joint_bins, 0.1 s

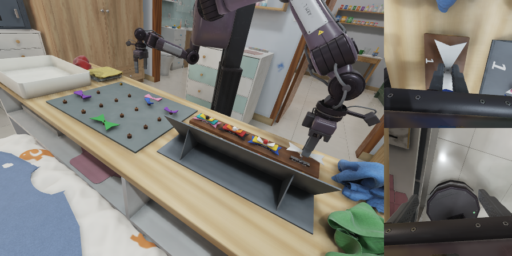R joints 5 0 -19 107 5 -112 29, 441 -110 806, 0 0 -100, -26 -96 0, 110. L joints 63 134 -136 62 -31 43 -1, -217 709 847, 0 0 -100, 59 81 0, 14. Torso joints 698. Base. Camera 184 1130 1157, -9 -84 -53, -99 3 12

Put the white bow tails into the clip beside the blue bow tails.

128 128 128 128 128 128 128 255 129 127 127 127 128 128 128 20 128 128 128 128
